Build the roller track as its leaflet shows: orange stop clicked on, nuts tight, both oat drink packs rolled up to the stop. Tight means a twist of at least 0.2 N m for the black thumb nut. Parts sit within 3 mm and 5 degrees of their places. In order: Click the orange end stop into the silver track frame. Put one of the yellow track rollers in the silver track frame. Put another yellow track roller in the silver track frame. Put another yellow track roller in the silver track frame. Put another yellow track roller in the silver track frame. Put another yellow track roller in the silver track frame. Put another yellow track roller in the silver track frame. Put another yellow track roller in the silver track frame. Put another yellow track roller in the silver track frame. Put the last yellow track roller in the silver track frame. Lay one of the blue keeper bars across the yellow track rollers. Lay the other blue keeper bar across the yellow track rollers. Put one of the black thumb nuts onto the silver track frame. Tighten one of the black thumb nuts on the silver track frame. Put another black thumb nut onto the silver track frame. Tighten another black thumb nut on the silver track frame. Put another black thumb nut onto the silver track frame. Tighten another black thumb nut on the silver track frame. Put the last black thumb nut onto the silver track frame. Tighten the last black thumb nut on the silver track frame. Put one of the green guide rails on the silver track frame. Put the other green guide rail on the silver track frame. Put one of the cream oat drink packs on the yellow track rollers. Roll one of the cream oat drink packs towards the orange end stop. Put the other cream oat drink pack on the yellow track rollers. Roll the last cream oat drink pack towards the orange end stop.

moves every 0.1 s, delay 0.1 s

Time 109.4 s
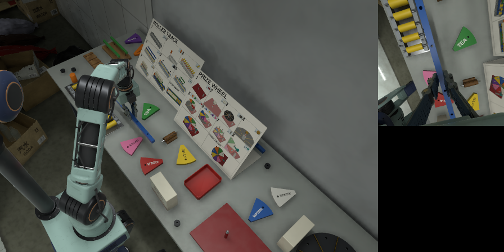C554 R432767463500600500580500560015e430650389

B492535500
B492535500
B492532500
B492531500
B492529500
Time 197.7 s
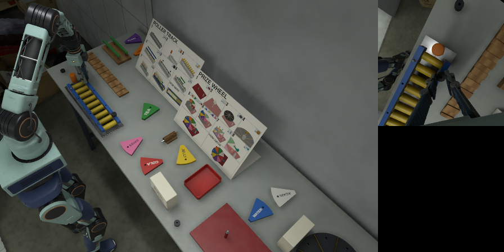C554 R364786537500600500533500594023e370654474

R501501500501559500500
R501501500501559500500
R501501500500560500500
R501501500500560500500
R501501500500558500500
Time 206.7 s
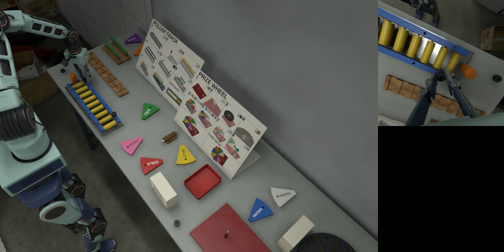C554 R364786537500600500403500526025e325662479

hold
R500501500500497501510
R500501500500492500509
R500500500500473500500
R500500500500452500500
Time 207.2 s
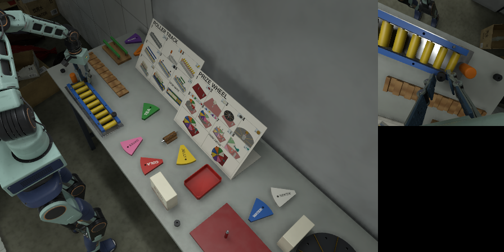C554 R364787537500600500401500517034e327661479

R501500500500443500500
R501500500500441500500
R500499501501441500500
R500500500501441500500
R500500500500442500500
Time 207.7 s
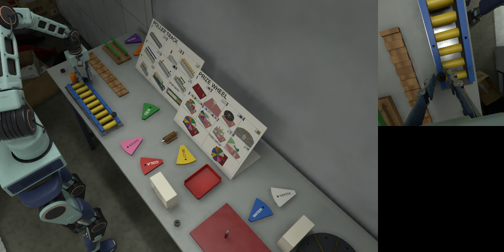C554 R364786537500600500438500422034e338655478

R500500500500442500500
R500499500500441500500e517495498
R501500500500442500500
R500500501500442500500
R500500501500442500500
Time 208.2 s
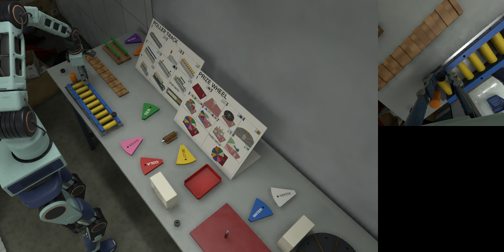C554 R364787537500600500542500409034e349653477

R500500500500442500500
R500500500500442500500
R500500500500443500500
R499500500500441500500
R499500500500442500500
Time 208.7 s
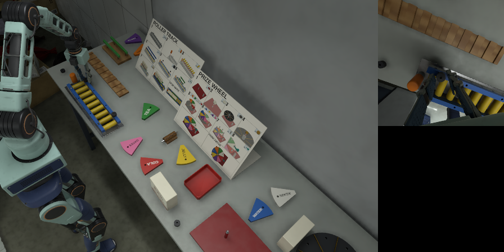C554 R364786538500600500600500496034e360653476

R500500499500442500500
R500500499500443500500
R500500499500441500500
R499500500500441499500
R500500500500442499500
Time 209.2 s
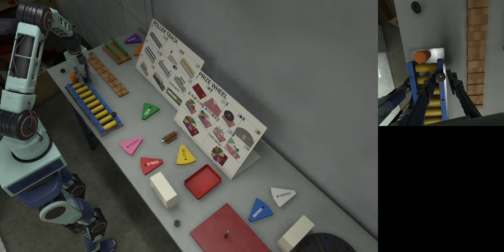C554 R364786537500600500549500587034e371654474

R500501500499441500500
R500501499499442500500
R500500500500442500500
R500500499500441500500
R500500500500441500500
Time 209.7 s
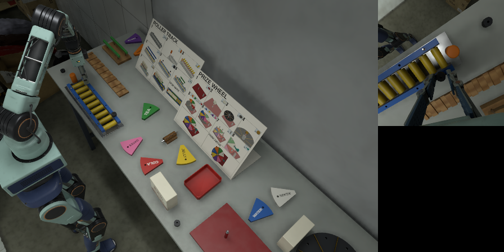C554 R364786537500600500444500583034e382658473

R500500500499441500500
R500500500499440500500
R501500500500446500483
R501500500500468500500
R500500499500496500500
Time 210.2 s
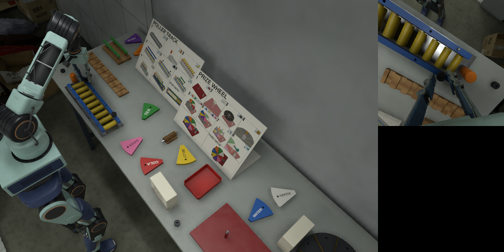C554 R364786537500600500400500495030e391663472

R499500500500525500500
R500500500500546500500
R500500500501555500500
R500500500501557500500
R500500500500557500490
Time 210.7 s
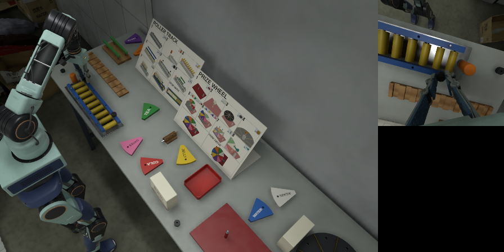C554 R364786537500600500417500556023e384659473

R500500500500557500500e477490503
R500500500501557500500
R500500500501556500500
R500500500501557500500
R500500500501556500500
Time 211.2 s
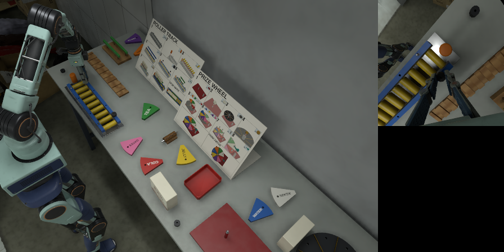C554 R364786537500600500509500600023e373655474

R501500500501557500500
R501500500501556500500
R501500500500556500500
R501500500500556500500
R501500500500556500500
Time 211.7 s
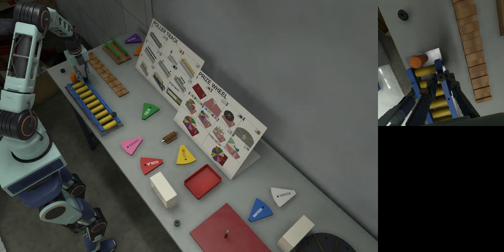C554 R364786537500600500591500541023e363653475

R501500500500557500500
R501501500500556500500
R501501500500557500500
R501501500500557500500
R501501500500556500500
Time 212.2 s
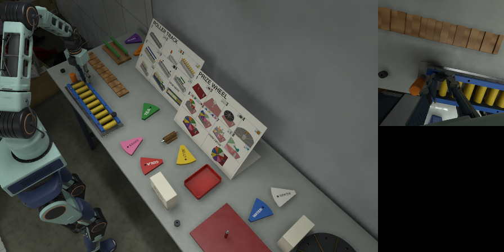C554 R364787537500600500579500439023e352653477

R501500500500556500500
R500500500500556500500e477504502
R500500500500557500500
R500501500500557500500
R500501500500556500500
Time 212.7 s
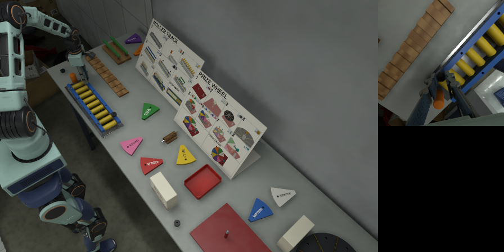C554 R364787537500600500485500401023e341655478

R500501500500556500500
R500501500500558500500
R500501500500554501500
R500500501500534501500
R500500501500514500500
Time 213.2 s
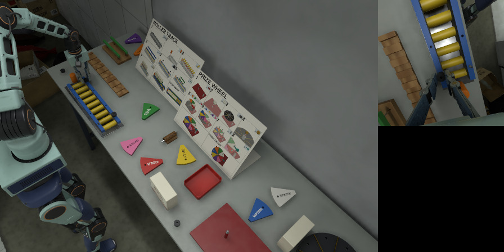C554 R364787537500600500410500456023e332658479

hold
hold
R500500501500502500511
hold
R500500500500501500500
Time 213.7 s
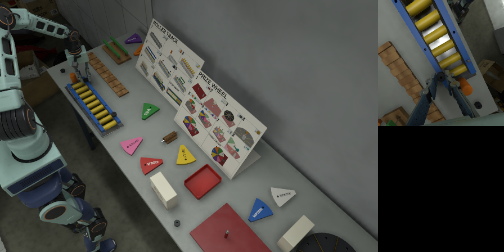C554 R364786537500600500408500461027e332658479

R500501499
hold
hold
R499489500500498500500
R497479501500495500500
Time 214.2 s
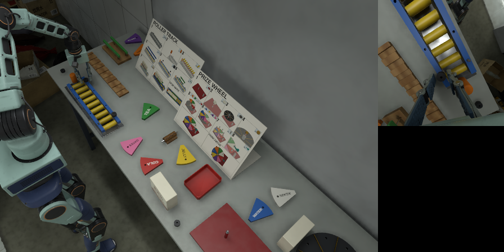C554 R364785537500600500408500461034e332657478

R492479505500483500500
R486485510500470500500
R481489515500458500500
R478492517500450499500
R476496518500447499500e502504504
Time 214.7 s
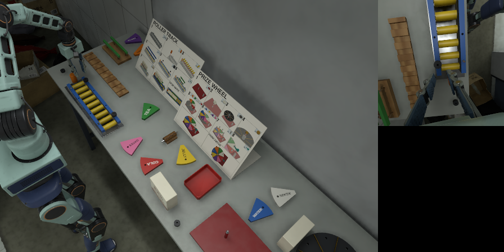C554 R356777543500600500448500415034e334654476

R476499518500448500500e502506506
R476500518500447500500
R476500518500447500500
R476501518500447500500
R476504518500447501500
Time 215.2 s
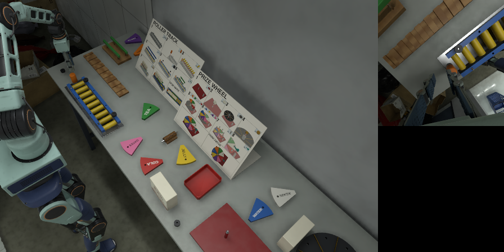C554 R343777553501600500543499410034e336658480

R476509518500446501500
R476514518501447500500
R474517518501447500500
R475517517500448500500
R477516517500450500500
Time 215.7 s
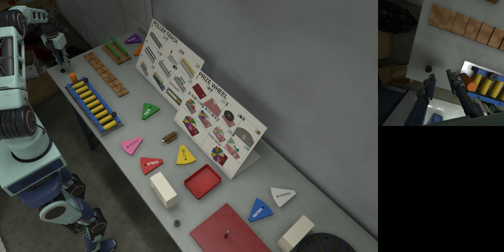C554 R330784563501600499599499488034e338670487

R480515515501456500500
R486514510501469501500
R491513506500481501500
R496508503500491500500
hold
